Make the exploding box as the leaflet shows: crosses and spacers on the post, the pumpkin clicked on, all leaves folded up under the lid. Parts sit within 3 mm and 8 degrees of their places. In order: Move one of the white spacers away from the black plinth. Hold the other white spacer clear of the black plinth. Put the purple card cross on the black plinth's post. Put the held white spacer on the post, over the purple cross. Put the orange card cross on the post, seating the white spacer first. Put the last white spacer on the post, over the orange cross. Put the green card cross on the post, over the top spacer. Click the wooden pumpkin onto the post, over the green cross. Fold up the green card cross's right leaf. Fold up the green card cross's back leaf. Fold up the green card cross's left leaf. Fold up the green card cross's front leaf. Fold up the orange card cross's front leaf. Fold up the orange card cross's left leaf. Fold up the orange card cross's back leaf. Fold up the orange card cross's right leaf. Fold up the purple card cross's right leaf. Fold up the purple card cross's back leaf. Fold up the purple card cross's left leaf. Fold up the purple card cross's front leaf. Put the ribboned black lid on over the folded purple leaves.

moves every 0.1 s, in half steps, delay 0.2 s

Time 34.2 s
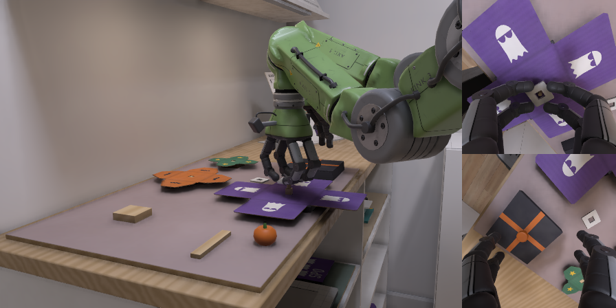C511 R542547517500600500405500468124t519430647i518570646m482570646r482430646e595506466 L526556457501600501449499586017t519518631i518485631m482486631r482515631e553520389

L500508497504500492500e496500495
L499510496e496502495
L499510496502500496500e498502497
L499508496e499498496
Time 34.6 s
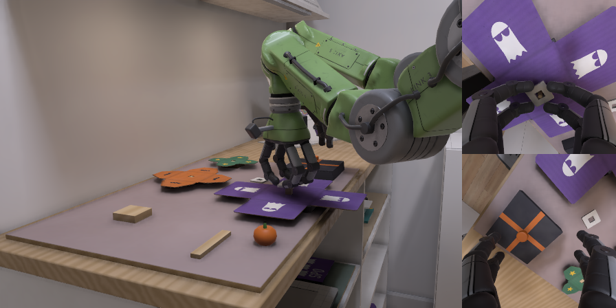C511 R542547517500600500405500468124t519430647i518570646m482570646r482430646e595506466 L526558457506600503449501586017t519518631i518485631m482486631r482515631e552520389

L502504496e500498497
L505502496e502500499
L506500498e500502500
R500498497 Le500500500
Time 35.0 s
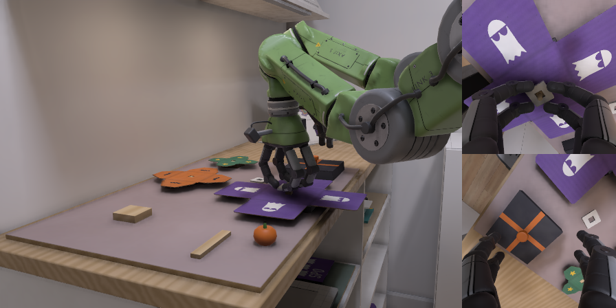C511 R542547517500600500405500468124t519430647i518570646m482570646r482430646e595506466 L526559457507600503449501586017t519518631i518485631m482486631r482515631e552520388

L504500499500500503500
L503500498499500508500t500498499i501506497m501505497r501493496
L502502499497500510500
L500504497497500510500
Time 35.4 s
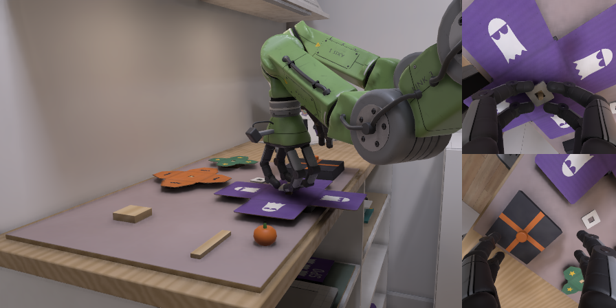C511 R541547517500600500405500468124t519430647i518570646m482570646r482430646e595506466 L526559457506600503449500586017t519518631i518485631m482486631r482515631e552520388

L500506497498500507500
L500508497
L500512497
L500516497
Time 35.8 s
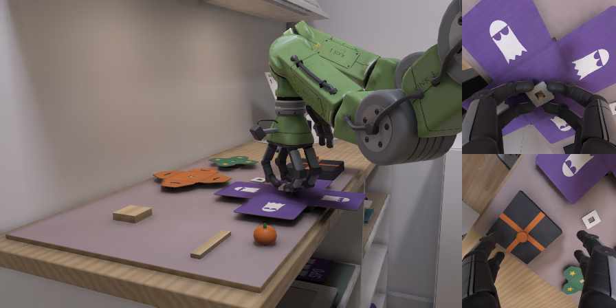C511 R542547517500600500405500468124t519430647i518570646m482570646r482430646e595506466 L526559457500600501449499586017t519518630i518485631m482486630r482515630e553520388

Li501507497m501504499r501494498
Li501505498m501502500r501496500
Li501505497m501502499r501496499
Li501505497m501503499r501496499
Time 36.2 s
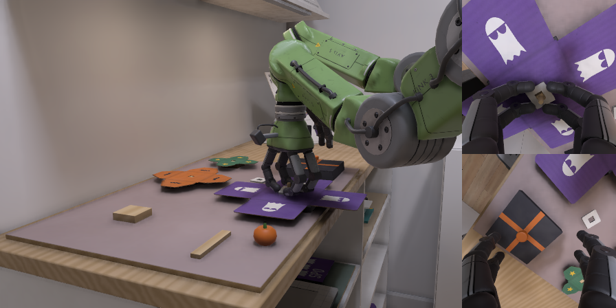C511 R541547517500600500405500468124t519430647i518570646m482570646r482430646e595506466 L526562457500600501449499586015t519518630i518486630m482487630r482513629e553521388

L499500496i501505498m501502499r501496499
Rt500498499i500503499m500502500r500498500
Rt500489495i500512496m500512496r500489496
Rt500478488i500523489m500523489r500478489
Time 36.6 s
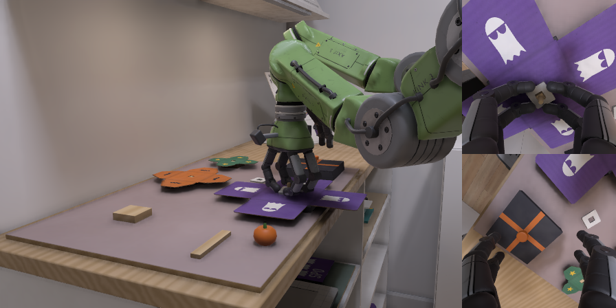C511 R542547517500600500405500468124t519430647i518570646m482570646r482430646e595506466 L526562457500600501449499586015t519518631i518487630m482488630r482514629e553521388

Rt500475484i500527484m500527484r500473484
Rt500481486i500521486m500521486r500478486
Rt500490491
hold
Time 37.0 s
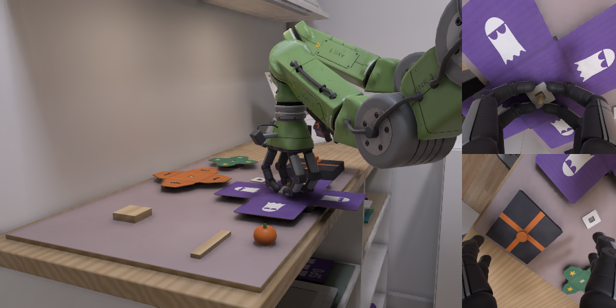C511 R542547517500600500405500468126t519405633i518594635m482594635r482406634e595506466 L526562457500600501449499586015t519518631i518487630m482488630r482514629e553521388

hold
R499498496t500501501i500499501m500499501r500501501 Li501504497m501502499r501496499
R491498494t500506505i500493504m500493504r500507504 Li500502499m500501500r500498500
R482498493t500512510i500487508m500487508r500513508 L499498496t500501500i500500501m500499500r500499500
R476500491t500512510i500487508m500487508r500513508 L499486496i500499500r500501500
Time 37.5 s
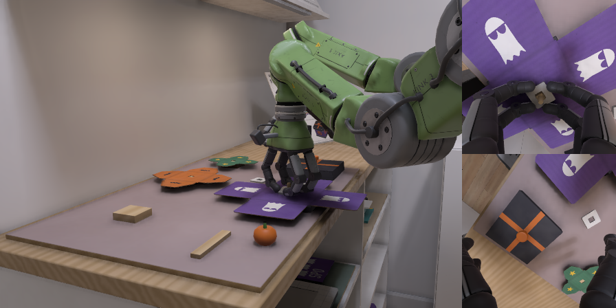C511 R541547517500600500405500468126t519400627i518601629m482601629r482398629e595506466 L526562457500600501449499586015t519518631i518487630m482488630r482514629e553521388

R469500488t500502502i500497502m500497502r500503502 L499472496t500502500i500498500m500498500r500502500
R459500486t500503502i500495503m500495503r500505503 L500456497t500503500i500497500m500497500r500503500
R451500485t500500499i500499500m500499500r500501500 L494446495500502500500t500504500i500496500m500496500r500504500
R440500483t500504502i500494503m500494503r500506503 L460450480500508500500i500494500m500493500r500506500
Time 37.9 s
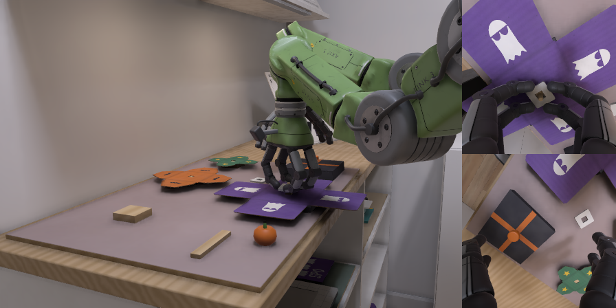C511 R536547516501600500405501468126t519411637i518589637m482589637r482411637e592506467 L526559457500600501449499586018t519519631i518485631m482486630r482515630e553520388

R434500482t500501501i500499501m500499501r500501501 L424464462497514500500t500501500m500494500
R430500480t499500500i500499501m500499501r500501501 L398480452497518500500i500496500r500503501
R426500478t500501500i500498501m500498501r500502501 L386490446500520500500
R423500478t500501501i500501500m500501500r500500501 L382492444500520500500
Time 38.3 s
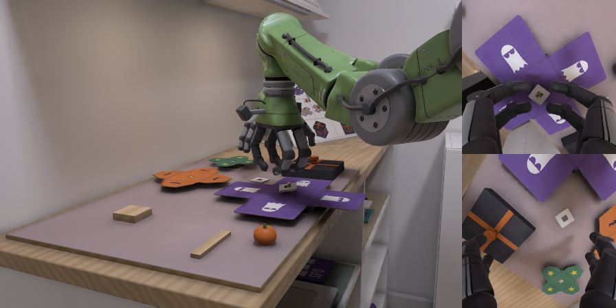C511 R524547512501600500405501468126t519413638i518585639m482585639r482414639e584506470 L518549453500600501454499589027t519523631i518480631m482480630r482520630e551513388

R424502479i500498501m500498501r500502501 L381492442498522501500
R426502481t500501501i500497502m500497502r500503502 L382494444500522503500
R427500480t500500501i500501500m500501500r500499500 L385494444500520503500
R426500481i500502499r500498499 L397494450500518503500
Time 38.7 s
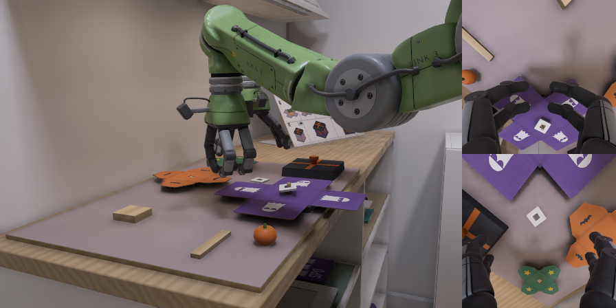C511 R508548508501600500405501468126t518413638i518586639m482586639r482414639e572506473 L493548442501600500468500595028t519522631i518478631m482478630r482522631e542508388

R426500478 L412494456500516503500
R431500482 L436496468500512503500
R438500484 L460496480498508501500
R444500485 L483496490
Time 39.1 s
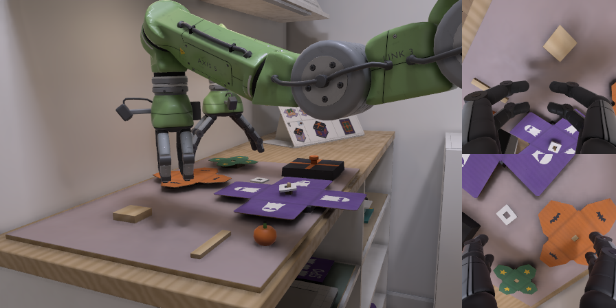C511 R491549504502600500405501468126t518413639i518586639m482586639r482414639e560504475 L471547431501600500481500598028t519522631i518478631m482478630r482522631e531504388

R449498486 L498498497
R464500489 L502500499501500502500
R480500493
R489500496
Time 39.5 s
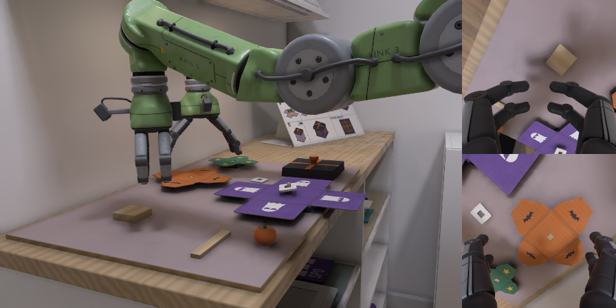C511 R478549501501600500405501468126t518413639i518586639m482586639r482414639e550500475 L465547429501600500485501599028t519522631i518478631m482478630r482522631e528503389

R490498497
R493498498
R496498498
R499500498
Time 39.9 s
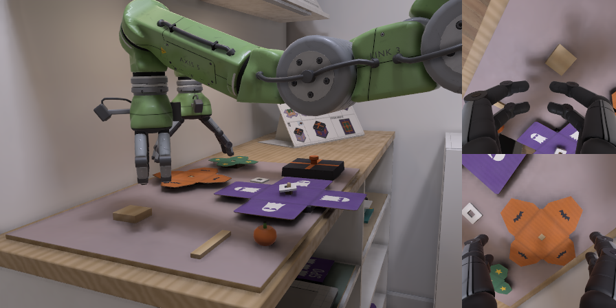C511 R475549500501600500405501468126t518413639i518586639m482586639r482414639e547499475 L465547429500600500485500599028t519522631i518478631m482478630r482522631e528503388

hold
hold
hold
R502498499
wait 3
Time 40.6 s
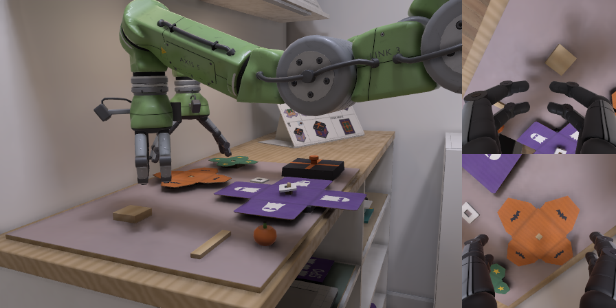C511 R473549500500600500405500468126t518413639i518586639m482586639r482414639e546498475 L465547429500600500485500599028t519522631i518478631m482478630r482522631e528503388

hold
hold
R504498502 L503498500
L504498502
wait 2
L503498498
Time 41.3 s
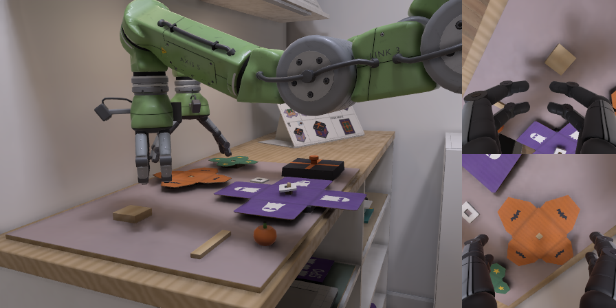C511 R474549500500600500405500468126t518413639i518586639m482586639r482414639e546498476 L465547429500600500485500599028t519522631i518478631m482478630r482522631e528503389

R503500498 Lt500502500i500498500m500498500r500502500
R502510499 Lt500505500i500495500m500495500r500505500
R502524499501498502500 Lm500495500r500505500
R501540502
R503546500
R503540500
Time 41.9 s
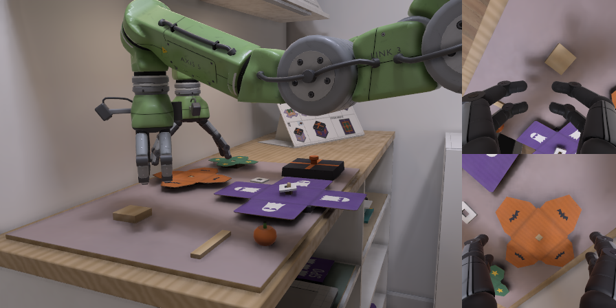C511 R473552500500600500405500468126t518413639i518586639m482586639r482414639e546499475 L465547429500600500485500599036t519526631i518474631m482475631r482525631e528503388

R502528499
R502514499 L502498499
hold
hold
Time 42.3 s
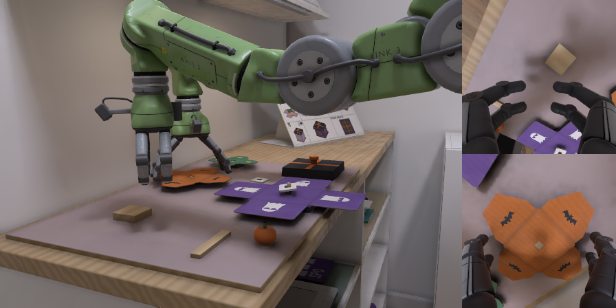C511 R473561501500600500405500468126t518413639i518586639m482586639r482414639e547503475 L465547429500600500485500599038t519527631i518473631m482473631r482527631e528503388

Rt500505503i500498502m500496503r500503502
Rt500507504i500496503m500493504r500505503
Rt500507504i500495503m500493504
Ri500494504m500493504r500504503
